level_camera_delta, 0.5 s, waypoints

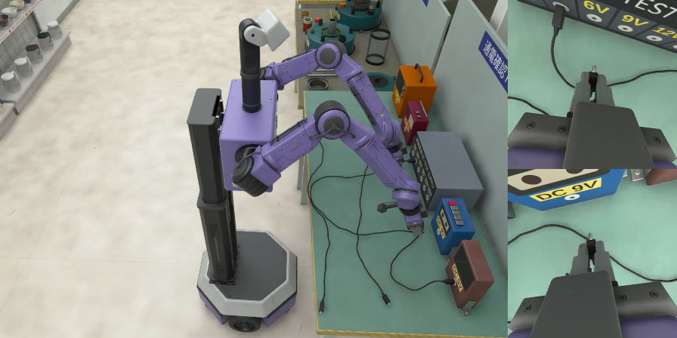R 521 1138 814, 39 92 -3, -8 0 -100, 12. L 530 1135 1107, 38 92 3, 5 1 -100, 12. Base. Camera 1204, -2 71 70, 100 2 0

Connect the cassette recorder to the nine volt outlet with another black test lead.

R542517510501497500488 L548520474499511499488 B500500500
